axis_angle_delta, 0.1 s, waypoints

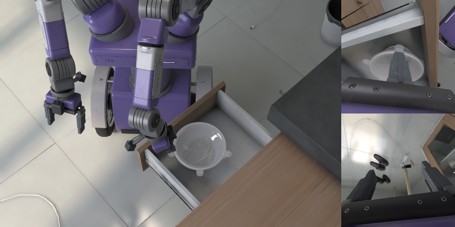R 446 -212 142, 33 -9 -94, 26 97 0, 94. L 498 120 103, -5 29 -96, -96 -26 -3, 0. Camera 1111 191 1410, -49 -5 -87, -6 100 -3

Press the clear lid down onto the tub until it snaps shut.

right position: 0.0 0.1 0.0; rotation: -0.65 0.57 0.50 0.1
left position: -1.5 4.7 0.5; rotation: -0.46 0.05 -0.89 19.5
